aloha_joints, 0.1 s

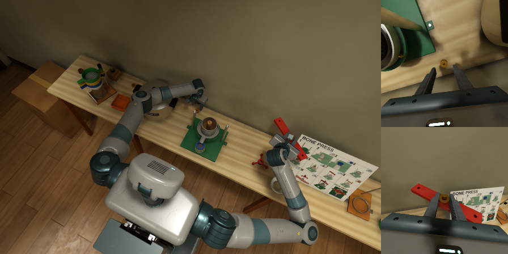R joints 39 57 -28 131 23 -92 -122, 657 -428 367, 82 -27 -50, -31 -95 0, 31. L joints 71 18 -82 60 69 -77 33, 771 137 72, 12 -2 -99, 16 99 0, 55. Torso joints 783. Base. Camera -35 -141 1411, 43 16 -89, 44 -90 5
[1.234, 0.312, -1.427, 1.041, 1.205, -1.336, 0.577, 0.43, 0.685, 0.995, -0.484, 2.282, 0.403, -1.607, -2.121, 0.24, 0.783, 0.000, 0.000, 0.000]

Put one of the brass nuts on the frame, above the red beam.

[1.211, 0.282, -1.452, 0.972, 1.207, -1.285, 0.550, 0.40, 0.687, 0.995, -0.484, 2.283, 0.403, -1.608, -2.121, 0.16, 0.783, 0.000, 0.000, 0.000]
